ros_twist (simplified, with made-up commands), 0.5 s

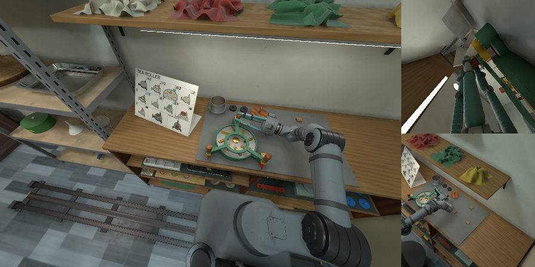R 585 61 106, 27 96 1, 0 1 -100, 29. Base. Camera 12 182 674, 58 11 -81, 18 -98 0

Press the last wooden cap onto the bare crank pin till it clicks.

twist: {linear: {x: 0.000, y: -0.001, z: -0.010}, angular: {x: 0.00, y: 0.00, z: 0.00}}
gripper: {position: 0.018}
cmd_vel: {linear: {x: 0.000, y: 0.000}, angular: {z: 0.000}}
